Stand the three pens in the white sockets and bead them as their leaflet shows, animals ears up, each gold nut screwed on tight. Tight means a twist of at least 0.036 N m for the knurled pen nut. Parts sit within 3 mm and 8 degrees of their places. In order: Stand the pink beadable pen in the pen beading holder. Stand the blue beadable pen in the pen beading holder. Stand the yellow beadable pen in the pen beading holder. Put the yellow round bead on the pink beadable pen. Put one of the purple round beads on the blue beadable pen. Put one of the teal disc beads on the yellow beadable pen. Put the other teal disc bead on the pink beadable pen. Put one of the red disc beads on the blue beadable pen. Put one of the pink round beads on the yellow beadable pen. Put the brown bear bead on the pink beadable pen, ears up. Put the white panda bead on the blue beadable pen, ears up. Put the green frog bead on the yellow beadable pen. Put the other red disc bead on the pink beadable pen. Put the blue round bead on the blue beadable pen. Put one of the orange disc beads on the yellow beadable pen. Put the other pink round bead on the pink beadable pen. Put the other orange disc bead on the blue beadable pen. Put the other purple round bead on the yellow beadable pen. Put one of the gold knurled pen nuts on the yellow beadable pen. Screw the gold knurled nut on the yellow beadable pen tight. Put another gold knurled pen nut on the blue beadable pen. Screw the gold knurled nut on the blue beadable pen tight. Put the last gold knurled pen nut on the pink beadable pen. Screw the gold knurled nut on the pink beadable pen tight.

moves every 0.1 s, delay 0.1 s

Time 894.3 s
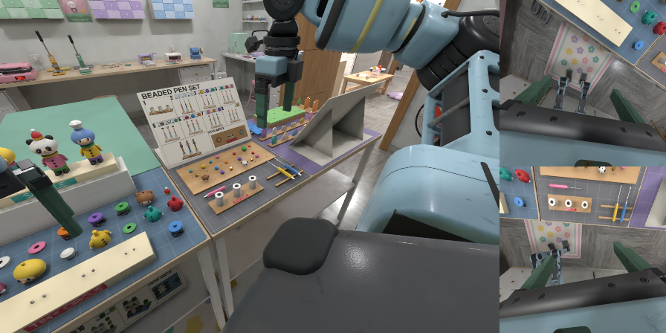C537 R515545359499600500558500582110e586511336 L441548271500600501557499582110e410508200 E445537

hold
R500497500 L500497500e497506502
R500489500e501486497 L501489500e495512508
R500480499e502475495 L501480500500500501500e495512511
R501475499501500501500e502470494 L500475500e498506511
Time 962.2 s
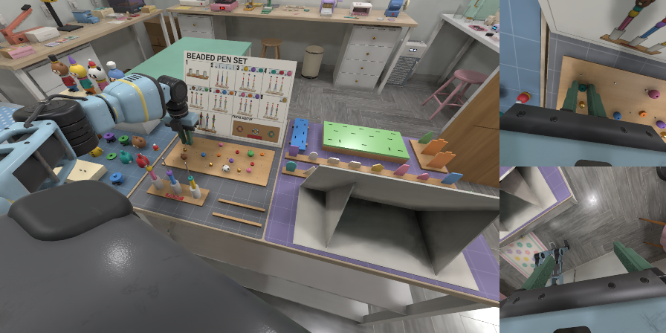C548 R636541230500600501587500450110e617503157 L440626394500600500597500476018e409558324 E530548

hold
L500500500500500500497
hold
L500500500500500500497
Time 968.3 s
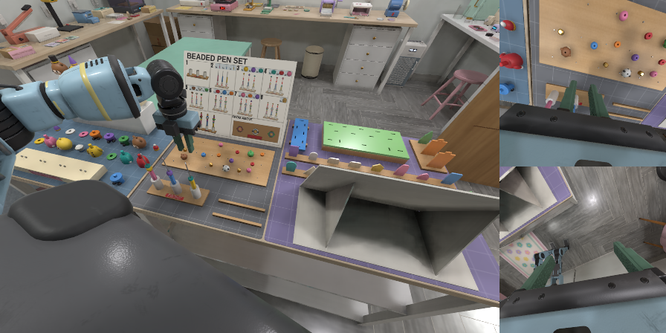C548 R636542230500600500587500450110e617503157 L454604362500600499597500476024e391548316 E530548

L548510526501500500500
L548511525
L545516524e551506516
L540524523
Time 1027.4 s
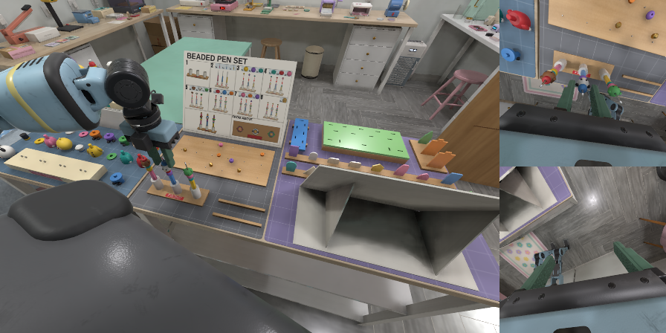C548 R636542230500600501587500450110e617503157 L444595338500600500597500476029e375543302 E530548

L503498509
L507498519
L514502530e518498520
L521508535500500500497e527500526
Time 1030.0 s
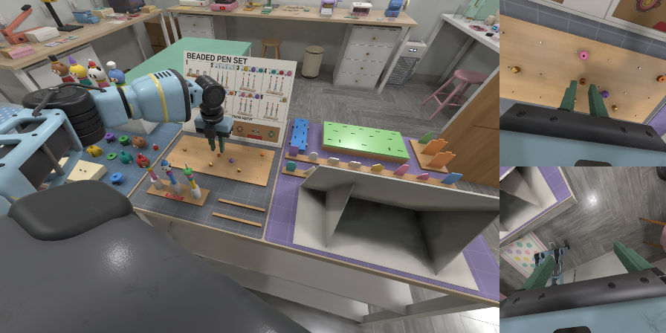C548 R636542230500600501587500450110e617503157 L472620377500600500597500476023e414553327 E530548

L500513499
L500511500
L500508500
hold
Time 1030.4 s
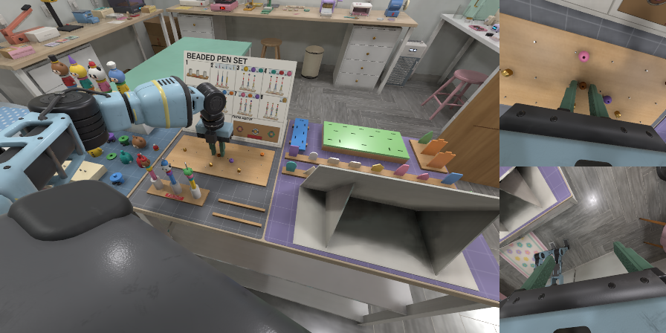C548 R636542230500600501587500450110e617503157 L472625377500600500597500476023e415555327 E530548

L500502500
hold
L500500500500500500497
hold
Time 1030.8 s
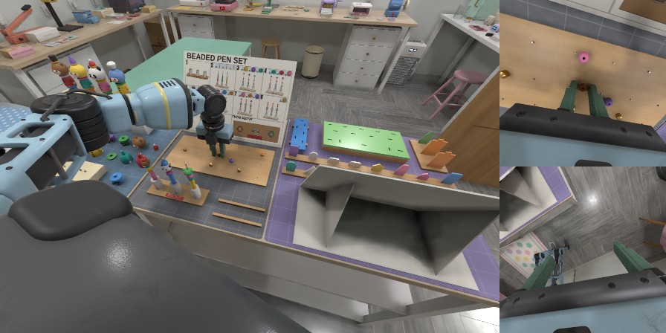C548 R636542230500600501587500450110e617503157 L472626377500600500597500476023e415556327 E530548

L500500500500500500497
hold
L500500500500500500497
hold
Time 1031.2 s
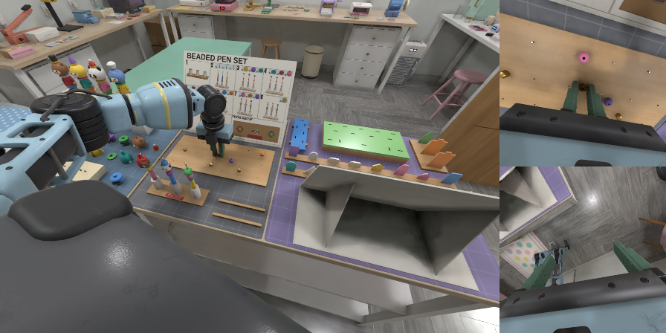C548 R636542230500600501587500450110e617503157 L472626377500600500597500476017e415556327 E530548

L500500500500500500497
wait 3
L500495500
L500488500
L499476497
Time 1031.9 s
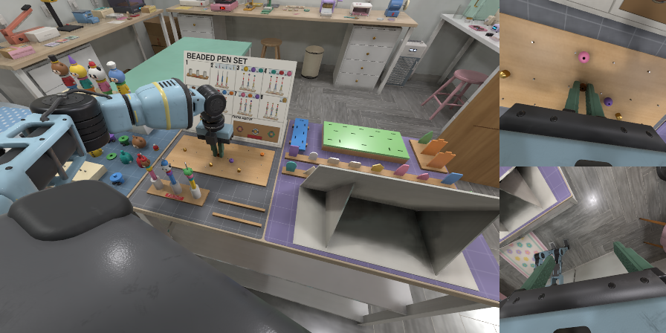C548 R636542230500600501587500450110e617503157 L472626377500600500597500476013e415555327 E530548

L498463491
L495455483e481480496
L492457473e476480493
L490461466e472483489
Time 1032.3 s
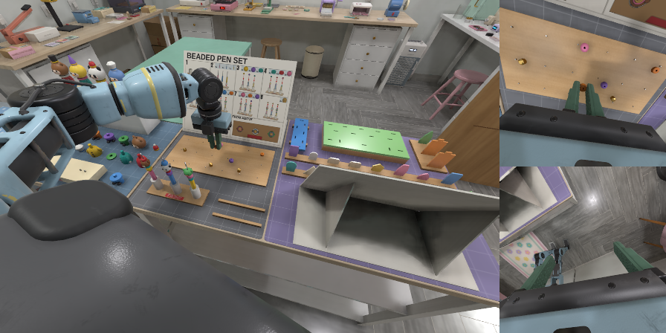C548 R636542230500600501587500450110e617503157 L471611373500600500597500476013e410549326 E530548

L490462463
L489464462
L488466460
L488472458
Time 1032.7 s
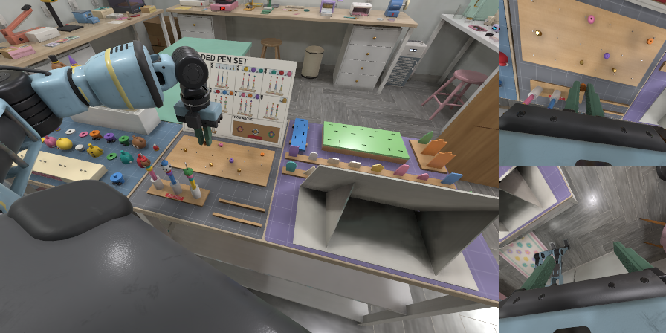C548 R636542230500600501587500450110e617503157 L467595358500600501597500476013e399543321 E530548

L487481455
L488489460
L492496471
L496500483
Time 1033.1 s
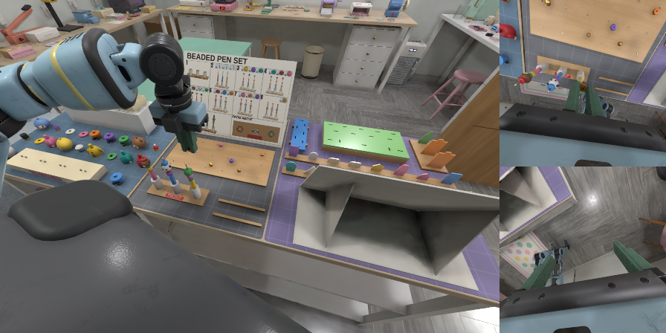C548 R636542230500600501587500450110e617503157 L462586340500600501597500476013e389541315 E530548

L498501492
hold
L500500499
hold
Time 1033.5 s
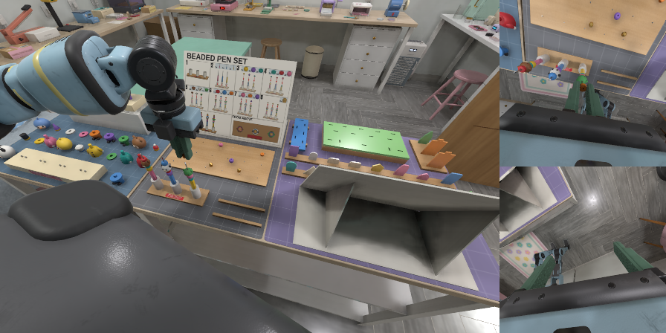C548 R636542230500600501587500450110e617503157 L460586336500600500597500476013e387541313 E530548

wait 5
L499503496
L498505493
L498505494
L499505498
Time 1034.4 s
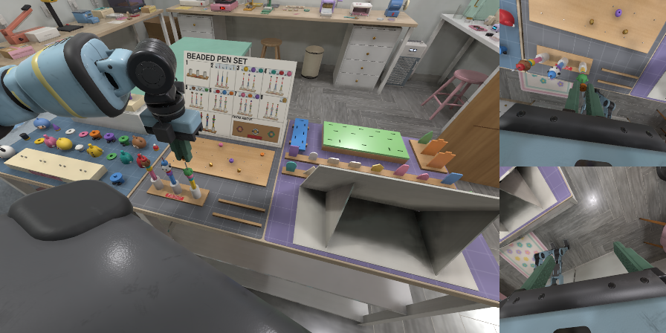C548 R636542230500600501587500450110e617503157 L460587334500600500597500476013e386541312 E530548

L499506500
L500508500
L500514500
L500519500
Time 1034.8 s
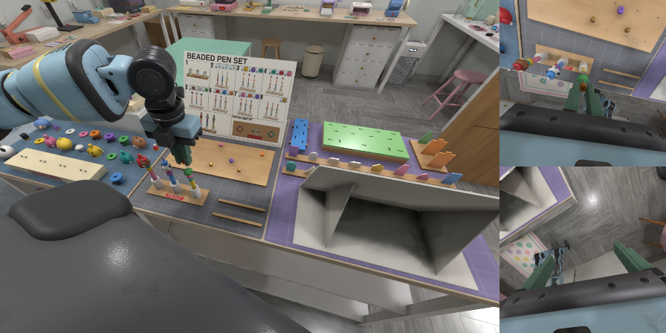C548 R636542230500600501587500450110e617503157 L460590334500600500597500476013e386542312 E530548

L500515500
L500507500
L500502500
hold
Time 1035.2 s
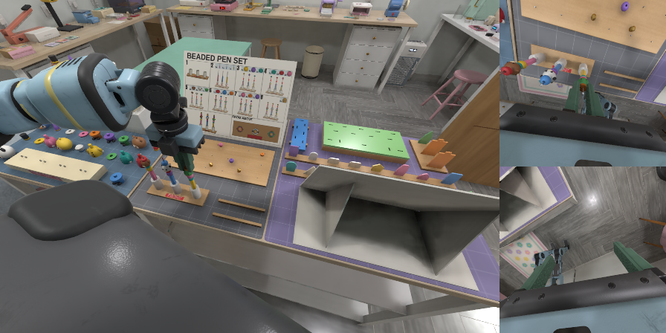C548 R636542230500600501587500450110e617503157 L460595334500600500597500476013e385544312 E530548

hold
L500500500500500500514
hold
hold
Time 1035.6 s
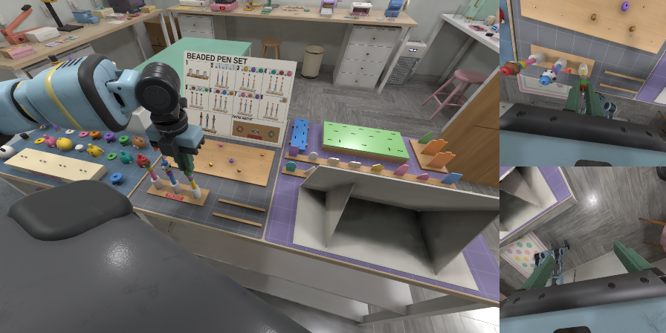C548 R636542230500600501587500450110e617503157 L460596334500600500597500476020e385544312 E530548

hold
L500499501
L502498508
L505497517500499500500e509496507
L508500531500492500500
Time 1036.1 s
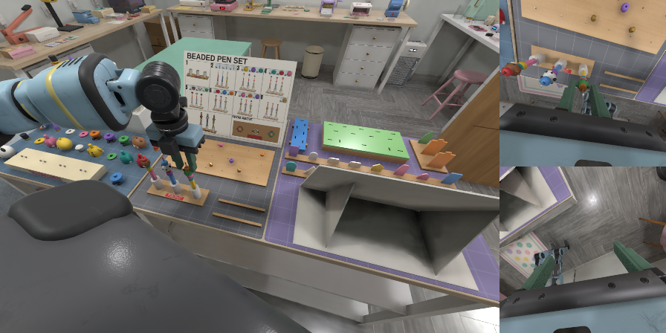C548 R636542230500600501587500450110e617503157 L460595335500600500597500476027e386544312 E530548

L510505543500484500497
L511513549500477500500
L512518550501473500500
L512520550501471501500e528505516
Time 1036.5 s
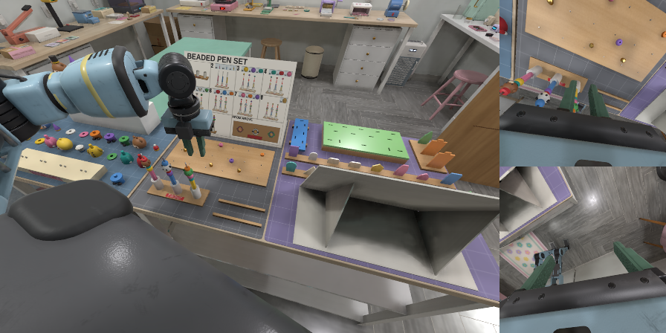C548 R636542230500600501587500450110e617503157 L464597351500600499600500497024e394544318 E530548

L511519550501471501500
L511520550502472500500
L511522549502474500500
L510527545501479500500
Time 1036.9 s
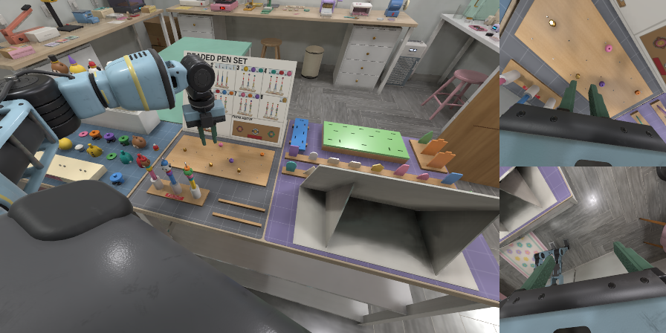C548 R636542230500600501587500450110e617503157 L469605372500600499593500538024e408547325 E530548

L509531538501485500500
L506527527501492500500
L504518516501497500500
L502510507
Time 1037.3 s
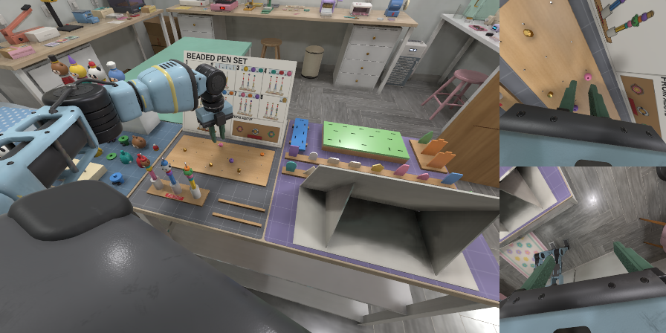C548 R636542230500600501587500450110e617503157 L472617388500600499582501558024e423553329 E530548

L501505503
hold
hold
L500500500
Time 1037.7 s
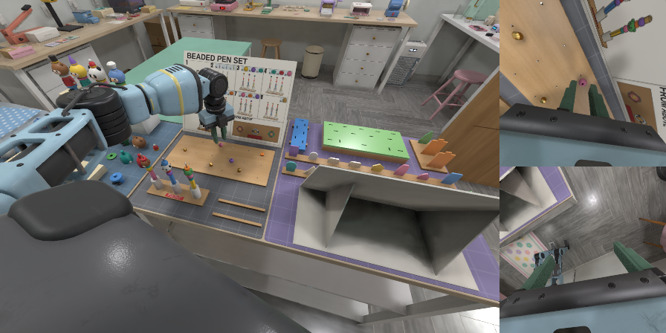C548 R636542230500600501587500450110e617503157 L473620390500600500581500558024e426554330 E530548

hold
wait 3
L500507499
L500513499
L500516499
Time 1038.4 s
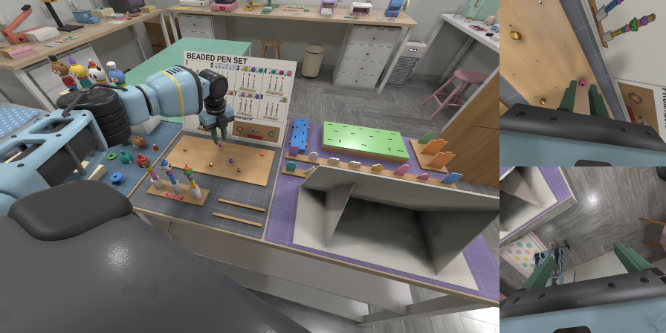C548 R636542230500600501587500450110e617503157 L473622390500600500581500558024e426555330 E530548

L500513500e503502500
L500507500
hold
hold
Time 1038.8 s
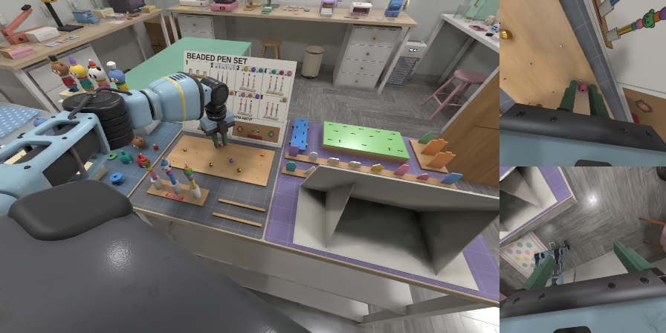C548 R636542230500600501587500450110e617503157 L473626390500600500581500558024e427556330 E530548

L500501500500499500497
hold
L500500500500500500500
L500499500500500500497
hold
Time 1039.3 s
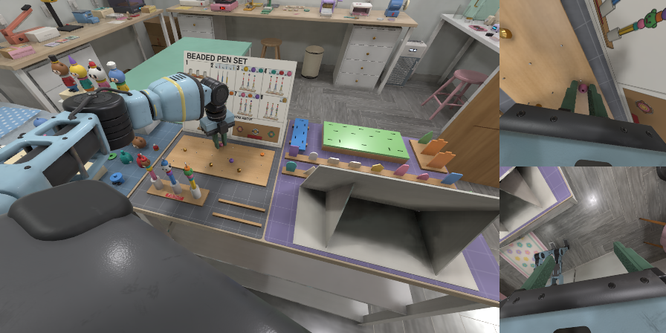C548 R636542230500600501587500450110e617503157 L473626390500600500581500559021e427556329 E530548

L500500500500500500497
hold
L500500500500500500497
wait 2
L500496500
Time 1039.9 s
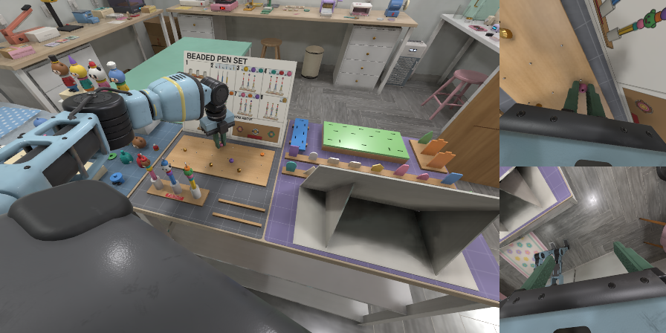C548 R636542230500600501587500450110e617503157 L473626390500600500581500559015e427556330 E530548

L500489500
L497477498
L493466493
L486461485
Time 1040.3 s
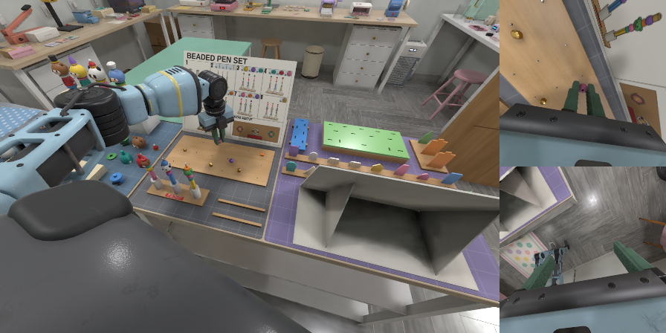C548 R636542230500600501587500450110e617503157 L472619389500600500581500559015e425554329 E530548

L478464477
L473468472
L471471469e455485483
L470472468
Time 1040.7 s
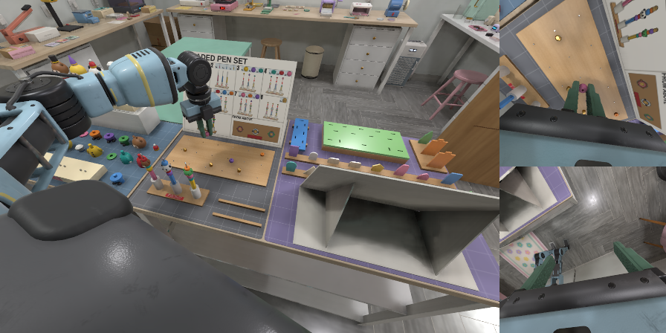C548 R636542230500600501587500450110e617503157 L463604379500600501581500559015e409548326 E530548

L469473467
L470473468
L470474467
L468477466
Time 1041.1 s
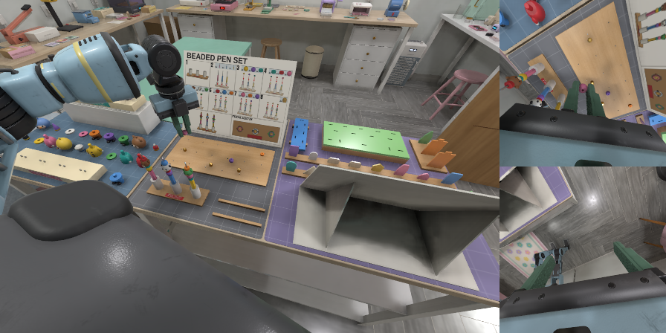C548 R636541230500600501587500450110e617503157 L450592366500600501581499559015e392543317 E530548

L467482465
L466488464
L466495464
L472499470
